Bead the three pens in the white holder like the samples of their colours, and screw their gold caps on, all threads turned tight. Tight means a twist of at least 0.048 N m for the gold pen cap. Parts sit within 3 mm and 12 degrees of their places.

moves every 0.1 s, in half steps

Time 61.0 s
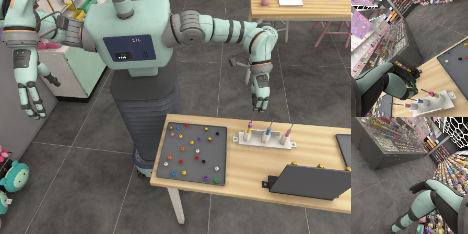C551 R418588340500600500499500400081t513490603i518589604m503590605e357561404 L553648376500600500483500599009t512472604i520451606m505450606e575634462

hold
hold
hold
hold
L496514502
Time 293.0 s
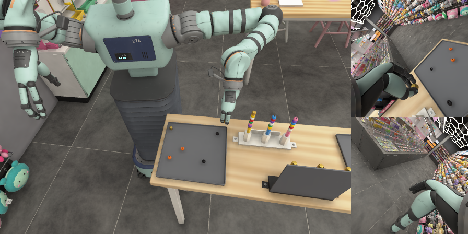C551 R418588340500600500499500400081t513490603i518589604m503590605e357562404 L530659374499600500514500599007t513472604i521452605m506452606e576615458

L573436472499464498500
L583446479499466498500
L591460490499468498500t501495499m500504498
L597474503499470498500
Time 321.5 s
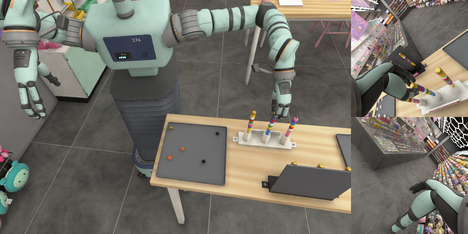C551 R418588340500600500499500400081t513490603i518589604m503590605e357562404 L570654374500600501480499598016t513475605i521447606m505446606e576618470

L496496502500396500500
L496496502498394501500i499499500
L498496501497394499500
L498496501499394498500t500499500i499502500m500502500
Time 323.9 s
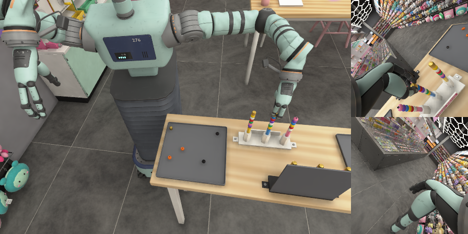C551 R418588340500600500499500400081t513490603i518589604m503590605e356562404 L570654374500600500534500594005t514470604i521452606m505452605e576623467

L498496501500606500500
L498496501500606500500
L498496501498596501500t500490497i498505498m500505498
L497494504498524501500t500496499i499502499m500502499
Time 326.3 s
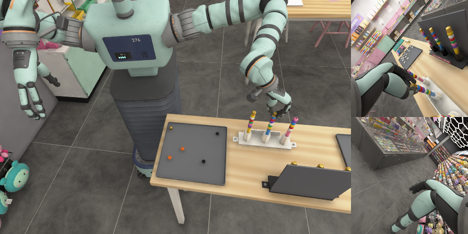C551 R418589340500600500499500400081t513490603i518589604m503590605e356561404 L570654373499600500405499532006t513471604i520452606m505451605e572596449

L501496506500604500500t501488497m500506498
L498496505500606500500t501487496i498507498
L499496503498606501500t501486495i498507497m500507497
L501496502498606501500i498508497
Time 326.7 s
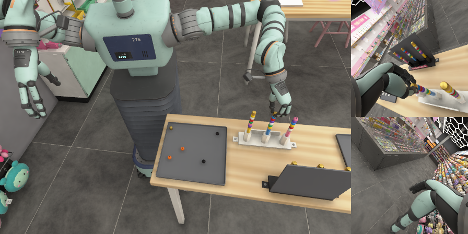C551 R418588341500600500499500400081t513490603i518589604m503590605e356561404 L570654374500600501448499585006t513470605i520452606m505451606e576612466

L498496501498606501500t501487495
L498496501498606501500e500552500
L501496502498604501500
L501496502498606501500
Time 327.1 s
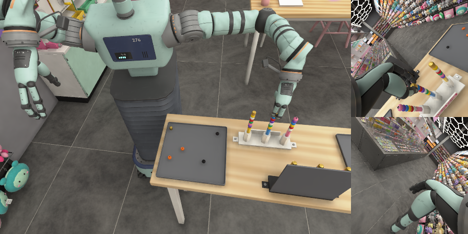C551 R418588340500600500499500400081t513490603i518589604m503590605e356562404 L570654374500600501534499594006t513470604i520452605m506451605e576623467

L501496502500606500500
L498496501500606500500
L496496502498596501500t501489497i499506498m499506498
L496494502498524501500t500496499i499502499m500502499
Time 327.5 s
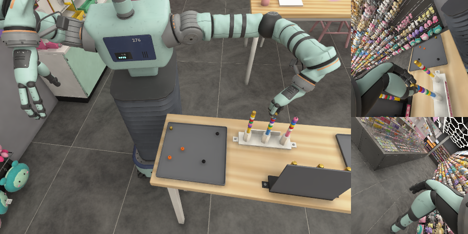C551 R418589340500600500499500400081t513490603i518589604m503590605e356562404 L570654373500600500586500550006t513470605i521452606m505451605e576620453

L497494504500442500500t500501500i500499500m500499500
L497494508501404497500t500501500e499520567
L497494508499396498500t500502500i500498500m500498500
L497494504498394501500t500502500i500498500m500498500
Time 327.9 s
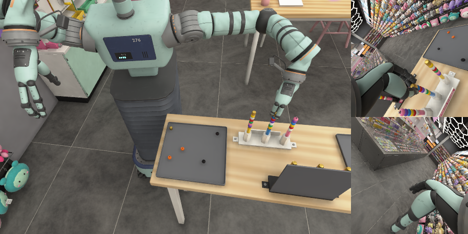C551 R418588341500600500499500400081t513490603i518589604m503590605e356562404 L570654374500600501533499594010t513473605i521450606m506448606e576622465

L496496500500396500500t500504500i500494500m500496500
L496496500500396500500t500503500i500495500m500496499
L496496500499396498500m500498500
L496496502499394498500
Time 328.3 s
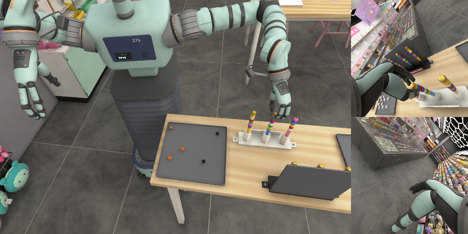C551 R418588340500600500499500400081t513490603i518589604m503590605e357562404 L570654374500600501456499590018t513476605i521445606m506445605e576613469

L498496501498394501500
L498496501498394501500i499500500
L498496501499394498500t500496500i499503500m500503500
L497496499501394497500t500494500i500506500m500506500
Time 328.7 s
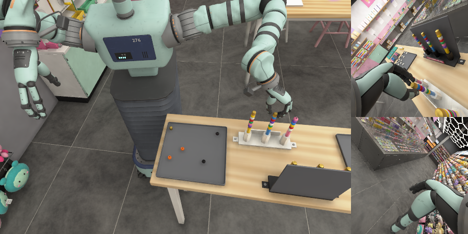C551 R418588340500600500499500400081t513490603i518589604m503590605e357562404 L569654374499600500405499531015t513474605i520446606m506446606e574599454

L497494499502398499500
L498494501502434499500t500494500i500506500m500506500
L499494503502476499500t500499499i500505499m500502499
L500494504500494500500t501494498i499503499m499504498
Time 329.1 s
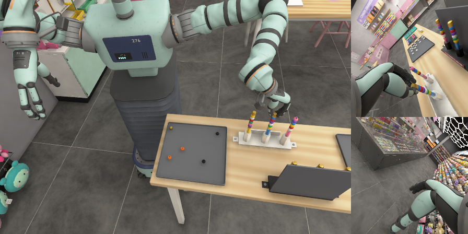C551 R418589340500600500499500400081t513490603i518589604m503590605e357562404 L569654373500600500400500492008t512472605i521451606m506450606e569592441

Lt502488496i499504498m499506497
Lt502486495i498504498
L496496502500504500500t502489496
L499496503500536500500t502489496i499506498
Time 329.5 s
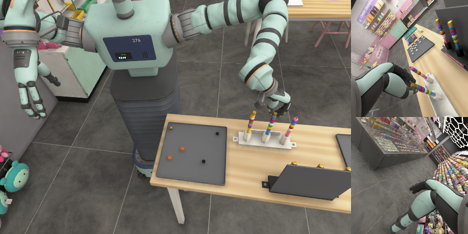C551 R418588340500600500499500400081t513490603i518589604m503590605e357562404 L569654373500600500400500497006t513470604i520450606m505451606e569592441

L499496503500578500500i499507497m500506497
L498496505500600500500t501488496i499508497
L501496506500604500500t500486495i498508497m500506497
L500496504498606501500t500484494i498509497m500506497
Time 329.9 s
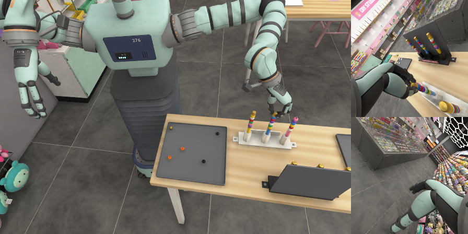C551 R418588341500600500499500400081t513490603i518589604m503590605e357562404 L570654374500600501424499565006t513470604i520451605m505452605e575603458

L499496503498606501500
L499496503500606500500e502578546
L499498503500606500500
L499498503498604501500
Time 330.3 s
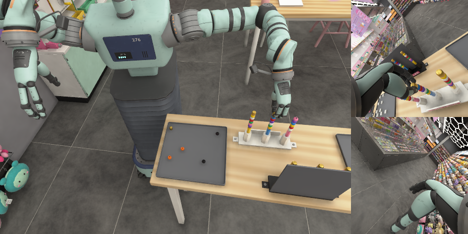C551 R418588340500600500499500400081t513490603i518589604m503590605e356561404 L570654374500600501484499599005t513469604i520451605m505452605e576619469

L501498502498604501500
L500496500500606500500
L500496500500608500500
L498496501498606501500
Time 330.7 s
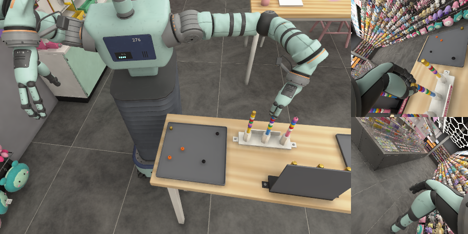C551 R418588340500600500499500400081t513490603i518589604m503590605e356561404 L570654374500600501567500574005t513469604i520451605m505452605e576623461

Re504500498 L496496502498602501500e500478420
L497494504500568500500
L499494503500526500500
hold
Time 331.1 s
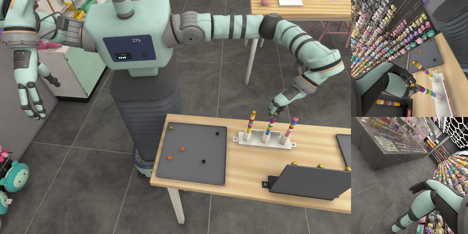C551 R418589340500600500499500400081t513490603i518589604m503590605e356561404 L571654373499600500591500541005t513469604i520451605m505452605e576619450

hold
L495494504499500498500
hold
L497496504500486500500t500491497i499506498m500504498
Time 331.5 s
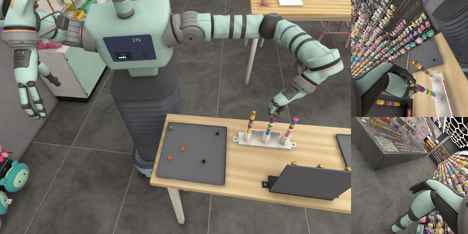C551 R418588340500600500499500400081t513490603i518589604m503590605e356561404 L570654373500600500591500541005t513469604i520451605m505452605e576619450

L497496504500454500500t500498500i500501500m500501500
L495494504500426500500t500501500i500499500m500499500
L496494506500416500500t500501500i500498500m500498500
L498494505500416500500t500501500i500497500
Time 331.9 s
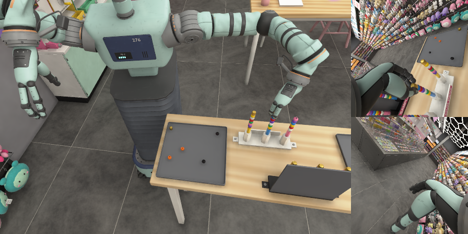C551 R418588341500600500499500400081t513490603i518589604m503590605e356561404 L570654374500600501555499583010t512472605i521449605m505449606e576622461

L496496502500416500500t501502500i500497500m500498500
L496498502500414500500t501503500i500497500m500497500
L496496502499414498500
L496496502497428499500
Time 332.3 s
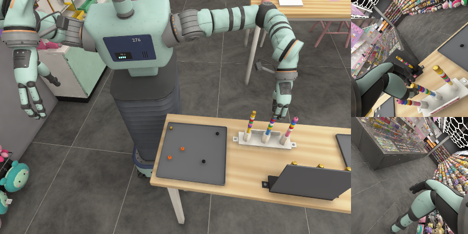C551 R418588340500600500499500400081t513490603i518589604m503590605e356561404 L570654374500600501502499600015t513474605i521446605m505447606e576618470

L498496501498462501500t500501500i499499500
Lt499501500
hold
Lt499495500i500505500m500505500
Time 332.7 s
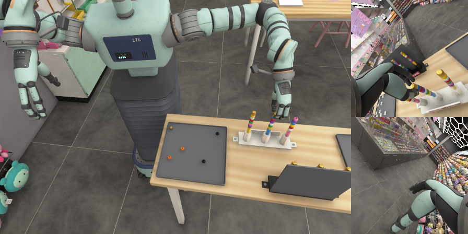C551 R418588340500600500499500400081t513490603i518589604m503590605e357561404 L570654374500600500485500599017t513475605i520445606m506446606e576616470

Lt500495500m500506500
Lt500495500i500506500
Lt500495500i500506500m500506500
Lt500499499i500503499m500502499
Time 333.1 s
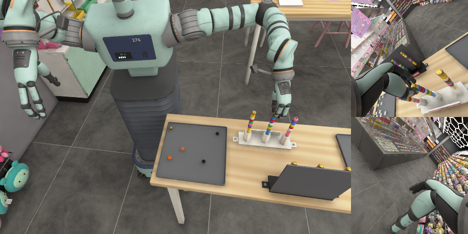C551 R418588340500600500499500400081t513490603i518589604m503590605e356561404 L570654374500600500485500599008t512472605i520451606m506451606e576616470

Lt501491497i499504498m500504497
Lt502483494i498506497m499507496
Lt503476490i498509496m499510495
L497496504500510500500i498510496
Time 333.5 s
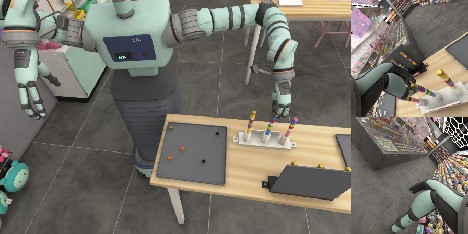C551 R418588340500600500499500400081t513490603i518589604m503590605e357561404 L570654374500600500485500599005t513470604i520451605m505451605e576616470

L497496504500536500500t502481492
L499496503500558500500t501487495i498508497m500509496
L501498502500568500500t501486495e503526479
L500498500500568500500
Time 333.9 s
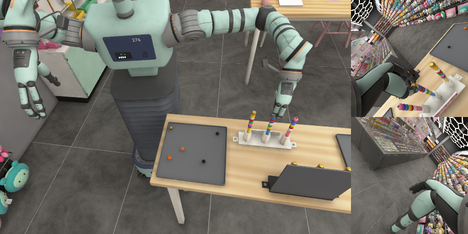C551 R418588340500600500499500400081t513490603i518589604m503590605e357561404 L570654374500600501529499596005t514470604i520451605m506452605e576620468

L498498501498568501500t500483493i498510496
L498498501497568499500t499481492m499508496
L499498503499570498500t498479491i498511496m499508496
L499498503500568500500i497512496
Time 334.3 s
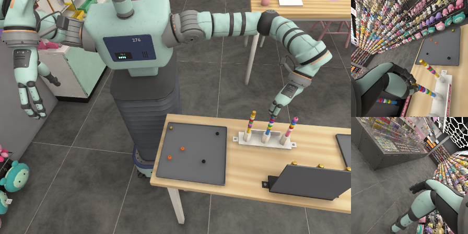C551 R418588340500600500499500400081t513490603i518589604m503590605e356561404 L570654374500600500568500573004t516469604i521450605m505453605e576621460

L498498501500568500500
L498496501500558500500t496481492i497513495
L497496504499530498500
L497498504499508498500t494482492
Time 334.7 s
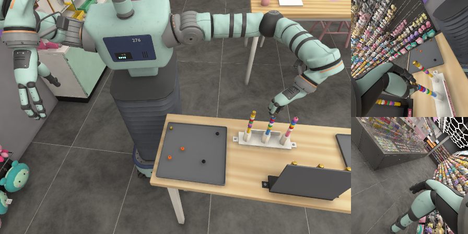C551 R418589340500600500499500400081t513490603i518589604m503590605e356561404 L570654373500600500591500542003t518468604i520450606m505455604e576617451

hold
hold
L495498504502464499500t496489496i498508497m500503498
L495498504502428499500t499498500i500501500m500501500
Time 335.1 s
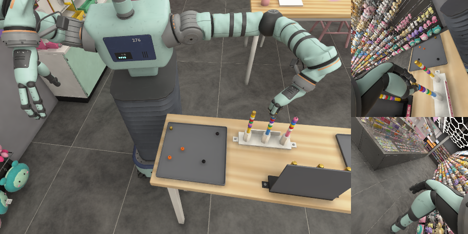C551 R418588340500600500499500400081t513490603i518589604m503590605e356561404 L570654373500600500586500551003t517468604i521450606m505454604e576618453

L496498506500416500500t501500500i500499500m500499500
L498498505498414501500t501501500i500498500m500499500
L497498504500414500500t501501499i500497500m500498499
L496496502500414500500t501502500i500497500m500498500
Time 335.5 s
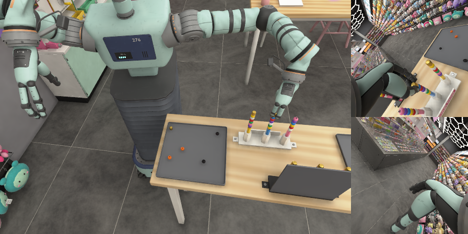C551 R418588341500600500499500400081t513490603i518589604m503590605e356561404 L570654374500600501531499595009t517471604i521447606m505452605e576620466

L496496500497414499500t499504500i499496500m500494500
L496496502497420499500t497505500i499498499m500494500
L496494502498450501500t496503500
Lm500498500
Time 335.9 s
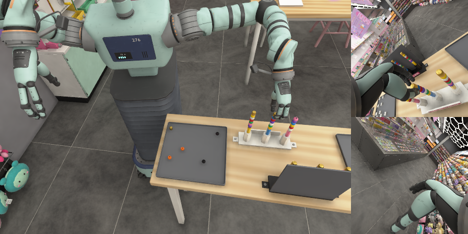C551 R418588340500600500499500400081t513490603i518589604m503590605e357561404 L570654374500600500485500599017t515475604i520445605m505446605e575615470

Li500501500
Lt499498500i500502500m500501500
Lt499496500i500504500m500504500
Lt499496500i500504500
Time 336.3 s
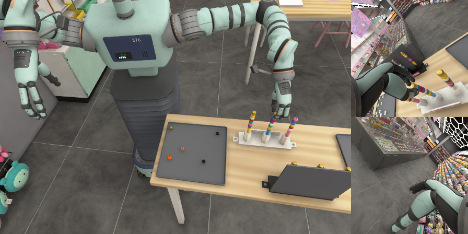C551 R418588340500600500499500400081t513490603i518589604m503590605e357561404 L570654374500600500485500599013t513473604i520447605m505448605e575615470

Lt499496500i500504500m500504500
Lt500496500i500504500m500504500
Lt500498500i500505500m500504500
Lt500501500i500505500m500499500
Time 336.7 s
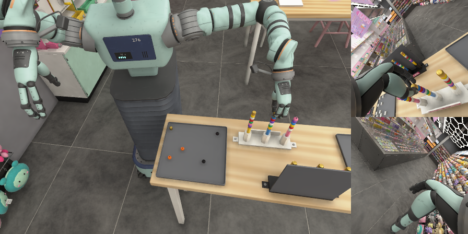C551 R418588340500600500499500400081t513490603i518589604m503590605e357561404 L570654374500600500485500599008t513472605i520451606m505451605e575615470

Lt500494498i499502499m500501499
Lt501485495i499504498m500505498
Lt502483494i498504497m500507497
L497496504500504500500i499506498
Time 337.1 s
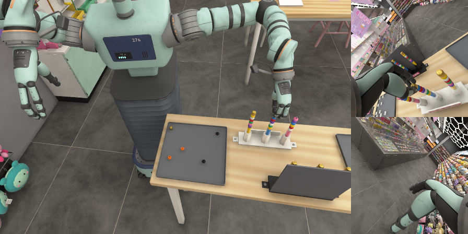C551 R418588340500600500499500400081t513490603i518589604m503590605e357561404 L570654374500600500485500599005t513469604i520452605m505450605e576615470

L497498504500528500500m499508496
L499498503500554500500i499507498
L501498502500566500500t501486495
L500498500500568500500t501484494i498508497m500509496
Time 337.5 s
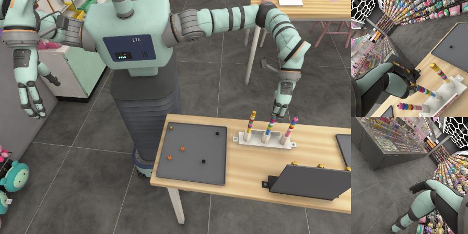C551 R418588340500600500499500400081t513490603i518589604m503590605e357561404 L570654374500600500525500597004t515468604i521452605m504451604e576618469

L500498500500568500500t500483493i498509496m500509496
L498498501500570500500t499482492m500509496
L498498501500570500500i497510496
L498498501499568498500t497483493
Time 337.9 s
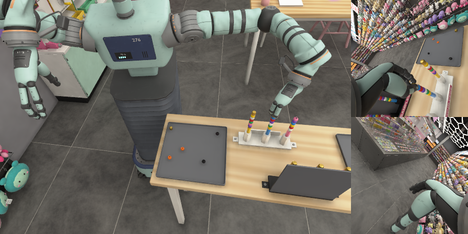C551 R418588340500600500499500400081t513490603i518589604m503590605e357561404 L570654374500600500570500571001t518466603i520451605m504453604e576618460

L499500503499568498500e501488442
L499498503500564500500t494484493i498512495e499498443
L499498503500540500500t492485494
hold
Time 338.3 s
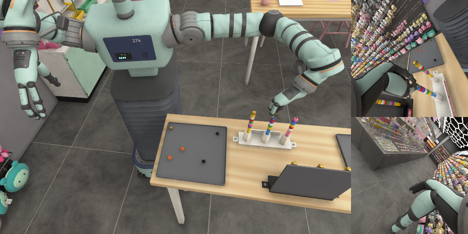C551 R418588340500600500499500400081t513490603i518589604m503590605e357562404 L571654373499600500591501541000t519465603i521451605m504454604e576617451

Lt490486494
L495498504
Lt489486493
hold
Lt495490496i497509497m500505497
Lt497496499i499503499m500502499
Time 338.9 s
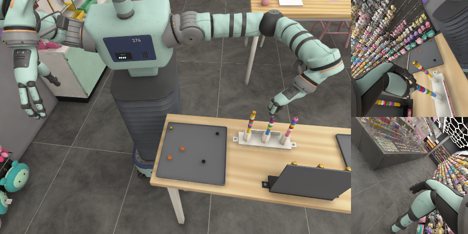C551 R418588340500600500499500400081t513490603i518589604m503590605e356562404 L570654373500600500591500541000t519465603i521451605m504454604e576617451

Lt500501500i500499500m500499500
Lt500501500i501499500m500498500
Lt499502500i500498500m500497500
Lt499502500i500498500m500496501
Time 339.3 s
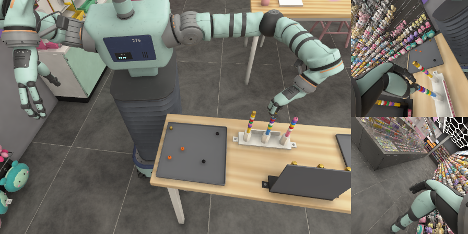C551 R418588340500600500499500400081t513490603i518589604m503590605e356562404 L570654373500600500591500541003t520467603i522449605m503454604e576617451

Lt499504500i500496500m500494501
Lt499504500i500497500
hold
Lm500499500
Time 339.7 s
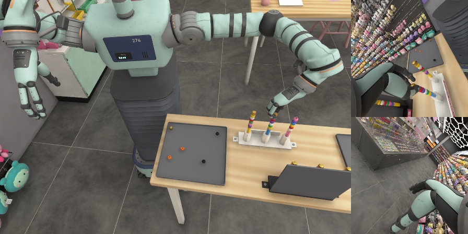C551 R418588340500600500499500400081t513490603i518589604m503590605e356562404 L570654373500600500591500541012t519472603i521446605m503448605e576617451

L496492502t497502501m501499500
L490474502t495503501i499500500
L477456502t495503501m502499501
L445454501500502500500t496502500m501499500
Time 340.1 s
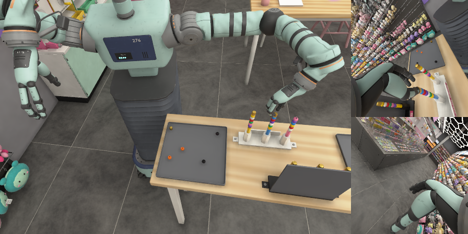C551 R418588340500600500499500400081t513490603i518589604m503590605e356562404 L568649373500600500591500541015t515474604i521446605m504447605e576614451

L416464500500504500500m501499500
L401480501500504500500
L395498503500504500500t499501500
L397514507501504502500
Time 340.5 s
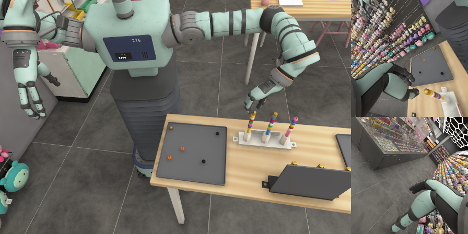C551 R418588340500600500499500400081t513490603i518589604m503590605e357562404 L548646373501600500592499539017t513475604i520446605m505446605e576613451

L399524510499506503500
L400530514499506503500
L399536517499504503500
L401540520498506501500
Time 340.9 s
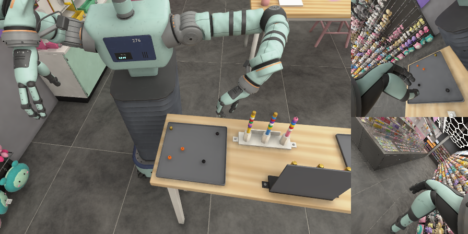C551 R418588340500600500499500400081t513490603i518589604m503590605e357561404 L526653375500600500594500535017t513476604i520446605m505446605e576612448

L405542523498506501500
L407544524501506502500
L409546528501506502500
L409546532
